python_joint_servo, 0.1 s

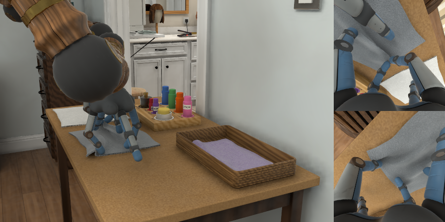R joints 43 36 -109 108 33 -93 64, 440 5 20, 1 0 -100, 99 14 1, 59, tips 0 -41 179, 146 0 158, 0 38 178, -143 0 160. L joints 67 55 -122 115 45 -82 70, 467 211 37, -1 0 -100, -99 -14 1, 2, tips 0 13 175, 116 0 177, 1 -8 173, -127 0 173. Torso joints 507. Base. Camera 162 -975 408, 40 88 -27, 91 -41 0
right.servo_j([0.759, 0.622, -1.911, 1.880, 0.575, -1.628, 1.123])
right.gripper.move(0.059)
right.move_thumb(0.000, -0.041, 0.179)
right.move_index(0.146, 0.000, 0.158)
right.move_middle(0.000, 0.038, 0.178)
right.move_ring(-0.143, 0.000, 0.160)
left.servo_j([1.171, 0.962, -2.127, 2.015, 0.783, -1.428, 1.226])
left.gripper.move(0.002)
left.move_thumb(0.000, 0.013, 0.175)
left.move_index(0.116, 0.000, 0.177)
left.move_middle(0.001, -0.008, 0.173)
left.move_ring(-0.127, 0.000, 0.173)
torso.move(0.507)
base.move(0.000, 0.000, 0.000)

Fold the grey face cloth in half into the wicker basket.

right.servo_j([0.752, 0.626, -1.906, 1.882, 0.584, -1.633, 1.127])
right.gripper.move(0.058)
right.move_thumb(0.000, -0.044, 0.180)
right.move_index(0.145, 0.000, 0.158)
right.move_middle(-0.001, 0.037, 0.178)
right.move_ring(-0.147, 0.000, 0.156)
left.gripper.move(0.000)
left.move_thumb(0.000, 0.006, 0.171)
left.move_index(0.115, 0.000, 0.177)
left.move_middle(0.000, 0.000, 0.168)
left.move_ring(-0.130, 0.000, 0.171)
